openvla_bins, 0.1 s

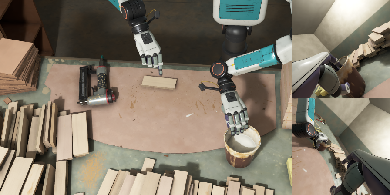R 33 -114 1433, 11 76 64, 42 55 -73, 45, tips 15 4 121, 15 92 122, 6 36 87, -9 31 78, -18 32 70. L 315 115 1430, 17 92 35, -11 -34 93, 42, tips 15 -18 122, 21 -75 123, 4 -74 123, -12 -75 120, -28 -81 106. Camera 1323, -10 -62 -78

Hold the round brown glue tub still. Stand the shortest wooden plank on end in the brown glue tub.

130 128 133 122 119 118 126 128 128 128 128 128 128 128 128 128 128 128 128 128 128 128 128 128 128 128 128 128 108 128 126 127 128 131 128 128 128 128 128 128 128 128 130 128
